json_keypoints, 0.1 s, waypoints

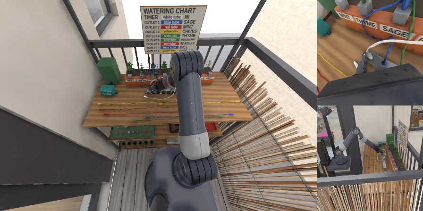R 650 188 61, 50 49 -71, 69 -72 0, 20. Base. Camera 14 150 697, 58 -3 -81, -4 -100 0
{"arm": {"points": [589.8, 129.2, 146.3, 636.3, 202.1, 60.7, 664.1, 173.1, 60.6]}, "base": [0.0, 0.0, 0.000]}

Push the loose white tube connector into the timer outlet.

{"arm": {"points": [590.3, 129.5, 146.1, 636.5, 202.6, 60.5, 664.5, 173.8, 60.4]}, "base": [0.1, -0.1, 0.000]}
